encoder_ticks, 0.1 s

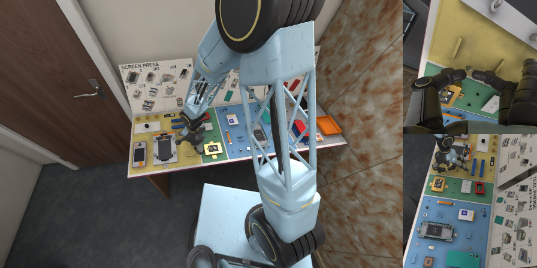R joints -34 32 10 131 -15 19 14, 417 324 22, 0 0 -100, 74 68 0, 10, tips 0 -19 158, 30 116 164, 0 14 161, -30 117 163. Torso joints 530. Camera 9 215 816, 53 9 -84, 17 -99 0
1665,2407,2158,3533,1873,2261,2207,10,0,-19,158,30,116,164,0,14,161,-30,117,163,530

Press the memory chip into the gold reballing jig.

1644,2397,2135,3531,1919,2272,2281,19,0,-24,158,30,123,158,0,20,161,-30,123,158,530
